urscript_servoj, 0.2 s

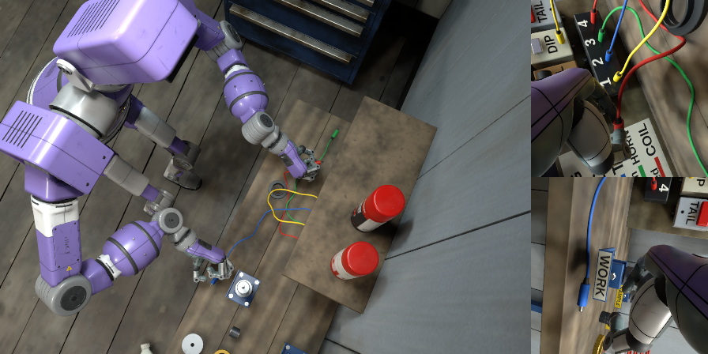R joints 50 56 -80 119 -33 -81 38, 422 -275 53, 43 -74 -52, 86 51 0, 21, tips 16 22 106, 17 72 108, 7 44 75, -10 40 66. L joints 39 30 -42 110 -18 -55 -21, 544 155 96, 68 56 -48, -58 81 13, 2, tips 17 -34 106, 19 -57 108, 6 -45 62, -10 -44 56. Torso joints 428. Base. Camera 538 -286 1320, -9 26 -96, 90 43 3
servoj([0.8668, 0.9688, -1.4028, 2.0737, -0.5846, -1.4076, 0.6630]) # right
rq_move(200) # right
set_thumb([0.016, 0.022, 0.106]) # right
set_index([0.017, 0.072, 0.108]) # right
set_middle([0.007, 0.044, 0.075]) # right
set_ring([-0.010, 0.040, 0.066]) # right
servoj([0.6736, 0.5179, -0.7293, 1.9126, -0.3164, -0.9529, -0.3710]) # left
rq_move(251) # left
set_thumb([0.017, -0.034, 0.106]) # left
set_index([0.019, -0.057, 0.108]) # left
set_middle([0.006, -0.045, 0.062]) # left
set_ring([-0.010, -0.044, 0.056]) # left
set_torso([0.428])
set_base([0.000, 0.000, 0.0000])

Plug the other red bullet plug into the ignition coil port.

servoj([0.8661, 0.9678, -1.4016, 2.0733, -0.5867, -1.4098, 0.6648]) # right
set_index([0.016, 0.072, 0.108]) # right
set_middle([0.007, 0.044, 0.074]) # right
set_ring([-0.010, 0.040, 0.065]) # right
servoj([0.7590, 0.5565, -0.7898, 1.9274, -0.1621, -0.9155, -0.4833]) # left
rq_move(255) # left
set_thumb([0.021, -0.056, 0.091]) # left
set_index([0.023, -0.037, 0.094]) # left
set_ring([-0.010, -0.043, 0.055]) # left
set_base([0.000, 0.000, -0.0003])
